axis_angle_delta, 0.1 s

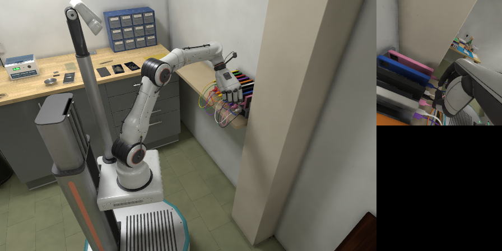R 626 272 988, 19 2 -98, 21 -98 2, 3, tips 24 49 155, 26 85 157, 9 62 104, -14 57 93, -30 56 80. Base. Camera 182 -823 1728, 13 78 -61, 98 -18 -1

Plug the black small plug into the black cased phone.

position: -0.2 0.0 0.8; gripper: 0.4; thumb: 0.0 0.1 0.0; index: 0.0 0.0 0.0; middle: 0.0 0.0 0.2; ring: 0.0 0.0 0.1; little: 0.0 0.0 0.2
base: 0.0 0.0 0.0
